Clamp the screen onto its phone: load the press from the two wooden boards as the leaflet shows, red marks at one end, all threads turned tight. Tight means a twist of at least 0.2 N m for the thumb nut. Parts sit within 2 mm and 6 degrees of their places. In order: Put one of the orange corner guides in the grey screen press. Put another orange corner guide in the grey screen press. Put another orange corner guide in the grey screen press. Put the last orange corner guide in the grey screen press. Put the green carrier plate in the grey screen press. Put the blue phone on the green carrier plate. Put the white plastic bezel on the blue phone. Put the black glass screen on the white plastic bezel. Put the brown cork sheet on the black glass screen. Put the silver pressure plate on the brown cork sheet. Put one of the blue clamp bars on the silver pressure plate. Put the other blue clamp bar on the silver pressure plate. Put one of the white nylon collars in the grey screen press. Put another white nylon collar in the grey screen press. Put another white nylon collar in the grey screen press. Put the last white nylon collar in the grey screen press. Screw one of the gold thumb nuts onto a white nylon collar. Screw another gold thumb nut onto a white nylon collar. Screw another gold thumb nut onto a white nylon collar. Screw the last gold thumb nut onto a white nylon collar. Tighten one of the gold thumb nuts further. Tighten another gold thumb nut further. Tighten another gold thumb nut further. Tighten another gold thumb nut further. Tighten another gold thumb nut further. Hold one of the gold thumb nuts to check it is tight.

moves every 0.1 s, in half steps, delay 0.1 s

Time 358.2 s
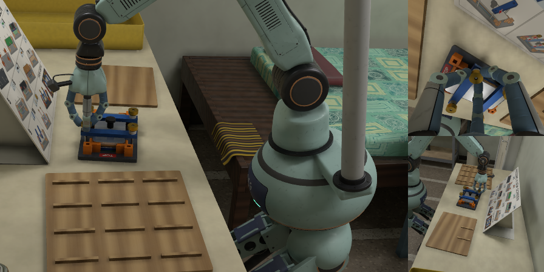C529 R451695608500600500489500599019t500482646i517507646m489512646e524585618

R500498500500514500500
R500498500500510500500m508479491
R500498500500508500500
R500498500500506500500i479498490m507478490
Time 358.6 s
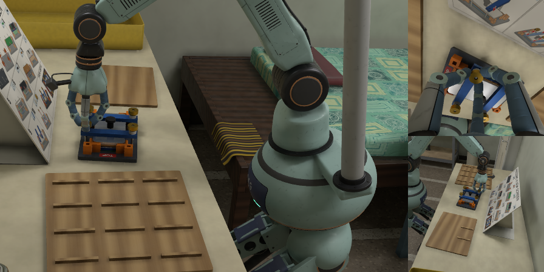C529 R451695608500600500497500600019t500482646i517507646m489512646e524585618

hold
hold
R499498498500514500500
R497498499500526500500
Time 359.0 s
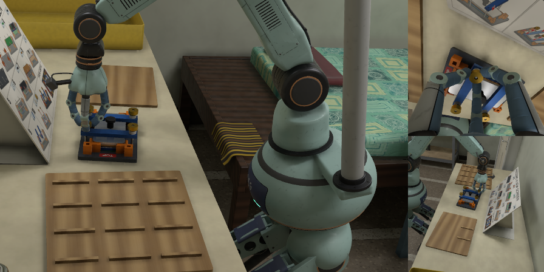C529 R451695608500600500500500600019t500482646i517508646m485505645e524585618

R498498501500526500500t501514493m513490492
R498498501500522500500
R499500503500518500500t501514493m515491492
R499500503500514500500
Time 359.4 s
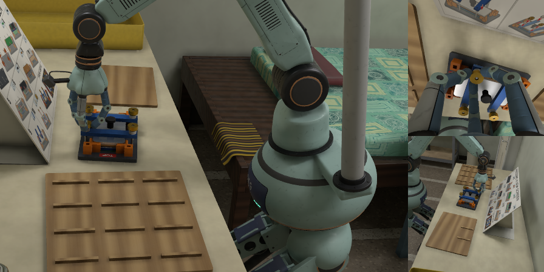C529 R451694607500600500516500599019t500483646i517508646m483504646e524585618

R499500503500512500500
R501500504500508500500t501513494m517491491
hold
hold
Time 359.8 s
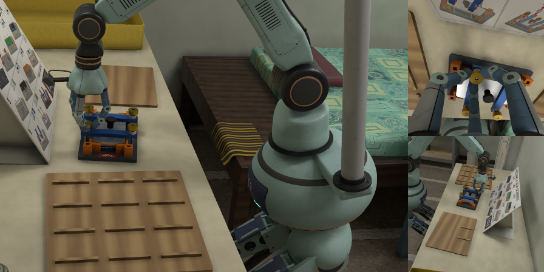C529 R451694607500600500522500597019t500483646i517507646m483505646e523585618

Rt500506497i490498496m509495496
R501498502t500500499i499500500m500499500
Rt500498500i502502500m498501500
R499500503501502502500t500497500i503503500m496501500
Rt500490500i508507500m491506500
Rt500477500i516512500m483513500
